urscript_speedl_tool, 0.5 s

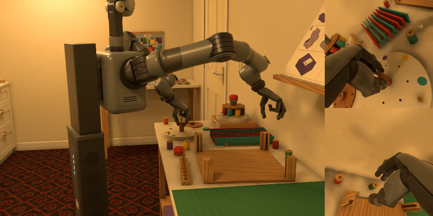R 481 376 1473, 0 100 0, 95 0 -33, 44, tips 16 17 124, 26 77 125, 6 77 125, -13 40 67. L 94 489 1789, -1 100 0, -100 -1 7, 17, tips 17 -29 123, 25 -63 124, 6 -62 124, -14 -42 57. Base. Camera 560, 0 22 98, 100 2 0

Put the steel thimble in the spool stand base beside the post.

speedl(in_tool([0.000, 0.000, 0.000, 0.00, 0.00, 0.00]), a=5) # right
rq_move(137) # right
set_thumb([0.000, 0.000, 0.000]) # right
set_index([0.000, 0.000, 0.000]) # right
set_middle([0.000, 0.000, 0.000]) # right
set_ring([0.000, 0.000, 0.000]) # right
speedl(in_tool([0.000, 0.001, 0.000, -0.01, 0.00, -0.12]), a=5) # left
rq_move(201) # left
set_thumb([-0.008, 0.065, 0.026]) # left
set_index([0.002, -0.039, 0.014]) # left
set_middle([0.000, -0.031, 0.013]) # left
set_ring([0.000, 0.000, 0.000]) # left
set_base([0.000, 0.000, 0.000])
